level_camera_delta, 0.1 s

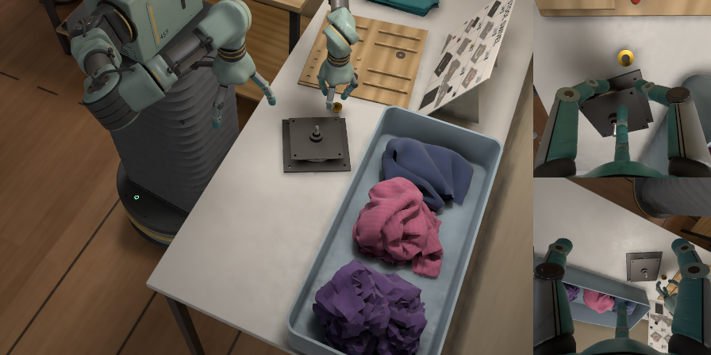R -91 993 873, 0 100 0, 54 0 84, 142, tips 0 -82 147, 71 41 147, -71 41 147. L 167 1231 1086, 0 100 0, 98 0 19, 43, tips 0 29 147, 26 -15 146, -26 -15 147. Base. Camera 2110, -2 83 55, 100 2 0

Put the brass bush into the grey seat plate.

R500500500500500500500 L507510513500521500501t500500500i500500500m500500500 B500500500
